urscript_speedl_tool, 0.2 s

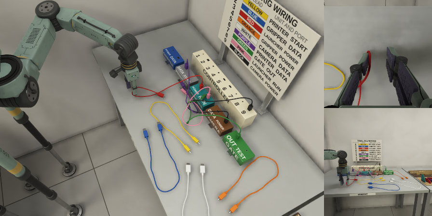R -133 853 709, 0 100 0, -43 0 90, 34. Base. Camera 896, 0 82 57, 100 0 0

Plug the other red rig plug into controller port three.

speedl(in_tool([-0.153, 0.000, -0.059, 0.00, -0.26, 0.00]), a=5)
rq_move(182)
set_base([0.000, 0.000, 0.00])
